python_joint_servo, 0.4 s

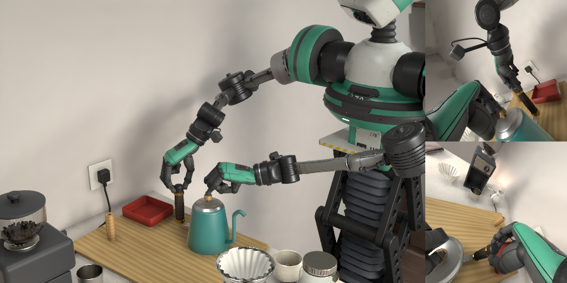R joints 18 62 -28 117 30 -78 64, 456 -329 159, -1 0 -100, 90 -43 -1, 18, tips 15 31 124, 24 66 126, 6 62 125, -10 40 66, -21 39 60. L joints 75 10 -112 94 -25 -42 110, 441 -218 173, 44 -48 -76, -51 56 -65, 0, tips 21 -44 80, 17 -48 125, 6 -44 75, -10 -40 66, -22 -39 60. Torso joints 459. Base. Camera 1292 697 811, -64 -68 -37, -72 69 -1
right.servo_j([0.307, 1.088, -0.493, 2.040, 0.527, -1.359, 1.125])
right.gripper.move(0.018)
right.move_thumb(0.015, 0.031, 0.124)
right.move_index(0.024, 0.066, 0.126)
right.move_middle(0.006, 0.062, 0.125)
right.move_ring(-0.010, 0.040, 0.066)
right.move_little(-0.021, 0.039, 0.060)
left.servo_j([1.303, 0.168, -1.955, 1.637, -0.432, -0.741, 1.925])
left.gripper.move(0.000)
left.move_thumb(0.021, -0.044, 0.080)
left.move_index(0.017, -0.048, 0.125)
left.move_middle(0.006, -0.044, 0.075)
left.move_ring(-0.010, -0.040, 0.066)
left.move_little(-0.022, -0.039, 0.060)
torso.move(0.459)
base.move(0.000, 0.000, 0.000)

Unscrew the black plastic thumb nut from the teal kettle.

right.servo_j([0.369, 1.344, -0.601, 1.918, 1.193, -0.795, 0.178])
right.gripper.move(0.000)
right.move_thumb(0.019, 0.065, 0.108)
right.move_index(0.021, 0.043, 0.117)
right.move_middle(0.005, 0.044, 0.116)
right.move_ring(-0.010, 0.040, 0.061)
right.move_little(-0.020, 0.039, 0.056)
left.servo_j([1.296, 0.165, -1.961, 1.626, -0.434, -0.735, 1.927])
left.move_thumb(0.021, -0.045, 0.080)
left.move_index(0.017, -0.045, 0.123)
left.move_middle(0.006, -0.043, 0.075)
left.move_ring(-0.010, -0.040, 0.067)
left.move_little(-0.022, -0.039, 0.059)
